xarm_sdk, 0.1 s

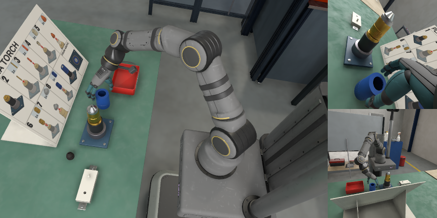R 497 -201 75, 0 0 -100, 70 72 0, 66, tips 13 0 104, 18 79 105, 3 79 106. Base. Camera 304 345 815, -5 -57 -82, -99 -9 12
arm.set_servo_cartesian([497.4, -201.2, 74.9, 179.9, -0.2, 135.9])
arm.set_gripper_position(701)
arm.move_thumb(13.0, -0.4, 104.2)
arm.move_index(17.6, 78.7, 105.4)
arm.move_middle(3.0, 78.7, 105.6)
base.move(0.0, 0.0, 0.0)

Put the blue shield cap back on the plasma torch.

arm.set_servo_cartesian([496.5, -200.3, 55.6, 179.9, -0.1, 135.9])
arm.set_gripper_position(591)
arm.move_thumb(13.0, 5.8, 104.2)
arm.move_index(17.6, 73.7, 105.4)
arm.move_middle(3.9, 73.7, 105.7)
base.move(0.0, -0.2, 0.0)
